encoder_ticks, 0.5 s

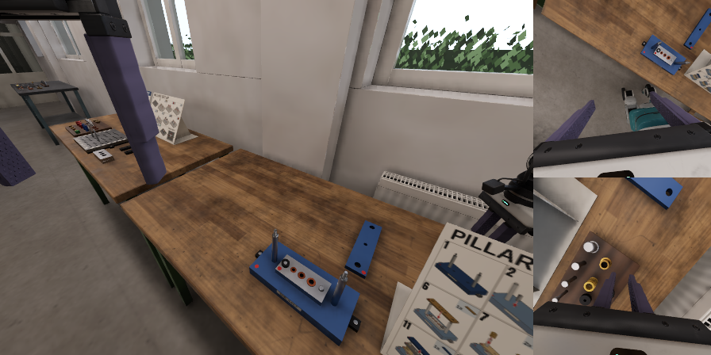R joints 106 66 -120 60 -74 80 -86, 480 -572 85, 1 4 -100, 97 -23 0, 30. L joints 157 36 -114 98 144 -104 56, 328 178 429, 0 0 -100, 0 -100 0, 128. Torso joints 399. Base. Camera 159 -2 528, 84 -2 -55, -2 -100 0
3251,2800,682,2733,1201,2955,1074,30,3839,2463,747,3160,3683,868,2687,128,399,0,0,2048

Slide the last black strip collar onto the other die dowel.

3270,2919,694,2680,1141,2985,919,30,3839,2463,747,3160,3682,868,2686,128,399,0,0,2048
